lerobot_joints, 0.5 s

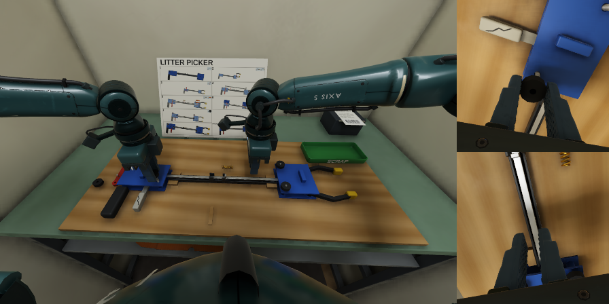R joints 107 22 -110 99 -76 75 -18, 437 -56 80, -1 -1 -100, 100 1 -1, 14. L joints 118 51 -122 117 102 -74 155, 401 220 86, 0 0 -100, 100 10 0, 26. Torso joints 328. Base. Head 2 43. Camera 112 3 441, 73 3 -68, 4 -100 0
{"right_j1.pos": 107.3, "right_j2.pos": 21.7, "right_j3.pos": -110.1, "right_j4.pos": 99.3, "right_j5.pos": -75.6, "right_j6.pos": 74.9, "right_j7.pos": -17.6, "right_grip.pos": 13, "left_j1.pos": 118.3, "left_j2.pos": 51.5, "left_j3.pos": -121.9, "left_j4.pos": 117.4, "left_j5.pos": 101.5, "left_j6.pos": -74.2, "left_j7.pos": 155.1, "left_grip.pos": 23, "t1.pos": 327.7, "forward.pos": 0.0, "left.pos": 0.0, "turn_left.pos": 0.0, "pan.pos": 2.4, "tilt.pos": 43.0}

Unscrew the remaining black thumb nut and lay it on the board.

{"right_j1.pos": 107.2, "right_j2.pos": 21.7, "right_j3.pos": -110.2, "right_j4.pos": 99.3, "right_j5.pos": -75.6, "right_j6.pos": 74.9, "right_j7.pos": -17.6, "right_grip.pos": 13, "left_j1.pos": 117.4, "left_j2.pos": 55.5, "left_j3.pos": -121.1, "left_j4.pos": 128.9, "left_j5.pos": 97.0, "left_j6.pos": -74.2, "left_j7.pos": 109.9, "left_grip.pos": 0, "t1.pos": 328.3, "forward.pos": -0.1, "left.pos": 0.0, "turn_left.pos": 0.0, "pan.pos": 2.4, "tilt.pos": 43.0}
